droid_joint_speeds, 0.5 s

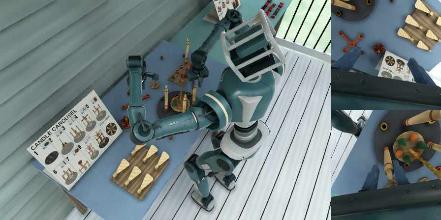R joints 111 12 -101 117 106 -76 126, 300 13 192, -1 -1 -100, 43 91 -1, 34. L joints 117 74 -90 111 -74 111 -110, 369 359 313, 0 0 -100, -50 87 0, 110. Torso joints 408. Base. Camera -324 835 1249, 46 -43 -78, -68 -73 0

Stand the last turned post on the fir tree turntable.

[0.17, 0.07, 0.18, -0.07, 0.25, -0.17, -0.11, 0.58, 0.00, 0.00, 0.00, 0.00, 0.00, 0.00, 0.00, 0.00, -0.002, 0.000, 0.000, 0.000]
